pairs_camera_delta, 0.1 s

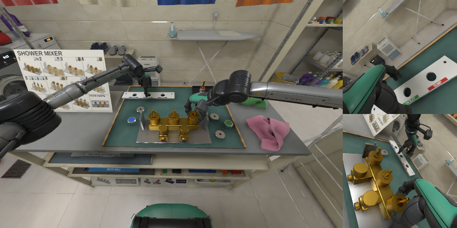R 97 9 482, 0 69 73, -57 -60 57, 40, tips 15 19 124, 24 75 125, 6 74 125, -10 43 56, -22 41 51. L -136 -138 662, 0 68 74, -2 74 -68, 72, tips 15 -3 125, 24 -90 125, 6 -90 126, -10 -40 66, -21 -39 60. Base. Head 1 39. Camera 451, 0 -68 -74

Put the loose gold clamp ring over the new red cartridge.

R: position x=+0 y=+0 z=+0 rotation rx=+0.0 ry=+17.7 rz=+18.4 grip=-15 thumb thumb_x=+2 thumb_y=+33 thumb_z=-10 index index_x=-2 index_y=-18 index_z=-4 middle middle_x=+0 middle_y=-17 middle_z=-6 ring ring_x=+0 ring_y=+0 ring_z=+0 little little_x=+0 little_y=+0 little_z=+0 | L: position x=+0 y=+0 z=+0 thumb thumb_x=+0 thumb_y=+0 thumb_z=+0 index index_x=+0 index_y=+0 index_z=+0 middle middle_x=+0 middle_y=+0 middle_z=+0 ring ring_x=+0 ring_y=+0 ring_z=+0 little little_x=+0 little_y=+0 little_z=+0 | base forward=+0 left=+0 turn_left=+0.0
